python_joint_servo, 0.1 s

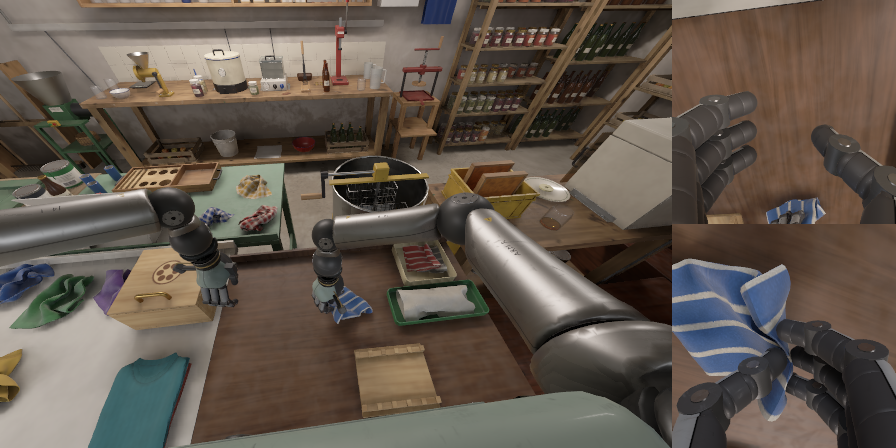R joints 76 13 -105 91 -72 -14 53, 453 -21 73, -1 0 -100, -42 91 1, 1, tips 0 -7 143, 23 4 144, 0 11 147, -23 4 145. L joints 95 50 -110 113 -74 -3 -39, 466 258 186, -1 0 -100, 98 -18 0, 40, tips 0 30 145, 23 -28 147, 0 -28 147, -23 -28 147. Torso joints 850. Base. Camera 136 -7 777, 68 -8 -73, -11 -99 0
right.servo_j([1.326, 0.231, -1.828, 1.592, -1.260, -0.239, 0.925])
right.gripper.move(0.001)
right.move_thumb(0.000, -0.007, 0.143)
right.move_index(0.023, 0.004, 0.144)
right.move_middle(0.000, 0.011, 0.147)
right.move_ring(-0.023, 0.004, 0.145)
left.servo_j([1.664, 0.877, -1.919, 1.972, -1.291, -0.050, -0.673])
left.gripper.move(0.040)
left.move_thumb(0.000, 0.030, 0.145)
left.move_index(0.023, -0.028, 0.147)
left.move_middle(0.000, -0.028, 0.147)
left.move_ring(-0.023, -0.028, 0.147)
torso.move(0.850)
base.move(0.000, 0.000, 0.000)

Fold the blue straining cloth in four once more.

right.servo_j([1.380, 0.245, -1.868, 1.635, -1.237, -0.208, 0.972])
right.gripper.move(0.000)
right.move_thumb(0.000, 0.001, 0.140)
right.move_index(0.023, 0.002, 0.144)
right.move_middle(0.000, 0.002, 0.144)
right.move_ring(-0.023, 0.003, 0.144)
left.servo_j([1.662, 0.877, -1.920, 1.971, -1.289, -0.052, -0.674])
torso.move(0.851)
